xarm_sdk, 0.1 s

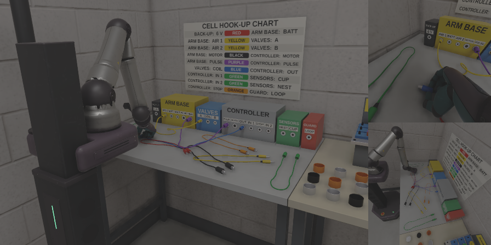R 461 199 -2, -2 48 -88, 100 4 0, 4, tips 18 32 106, 19 58 108, 6 44 74, -9 40 66, -21 39 60. Base. Camera -580 -785 509, 79 54 -29, 56 -83 -4
arm.set_servo_cartesian([460.7, 198.8, -1.6, -179.9, -28.9, 92.0])
arm.set_gripper_position(32)
arm.move_thumb(17.7, 32.2, 106.4)
arm.move_index(18.8, 57.9, 108.3)
arm.move_middle(6.5, 43.6, 74.1)
arm.move_ring(-9.5, 40.3, 65.9)
arm.move_little(-21.5, 39.2, 59.6)
base.move(0.0, 0.0, 0.0)

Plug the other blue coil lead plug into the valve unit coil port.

arm.set_servo_cartesian([460.3, 199.4, -2.4, -179.9, -28.9, 92.0])
arm.set_gripper_position(23)
arm.move_thumb(17.8, 34.2, 105.4)
arm.move_index(18.8, 54.9, 106.3)
arm.move_middle(6.5, 43.6, 73.1)
arm.move_ring(-9.5, 40.3, 64.9)
arm.move_little(-21.5, 39.2, 58.6)
